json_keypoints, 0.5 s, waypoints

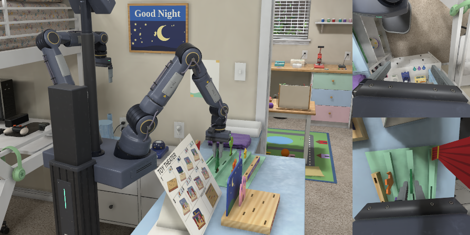R 341 -436 113, 0 0 -100, -13 99 0, 17. L 351 274 411, 0 0 -100, 0 100 0, 110. Base. Camera -1258 -1175 789, 82 50 -27, 52 -86 0
{"right": {"points": [341.5, -435.6, 233.0, 343.7, -453.9, 113.0, 338.8, -417.3, 113.0]}, "left": {"points": [351.4, 273.8, 530.6, 351.1, 338.8, 410.6, 351.1, 208.8, 410.6]}, "base": [0.0, 0.0, 0.000]}

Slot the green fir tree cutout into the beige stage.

{"right": {"points": [341.7, -435.1, 244.2, 343.0, -445.1, 124.2, 340.3, -425.3, 124.2]}, "left": {"points": [351.4, 273.8, 530.6, 351.2, 338.8, 410.6, 351.2, 208.8, 410.6]}}
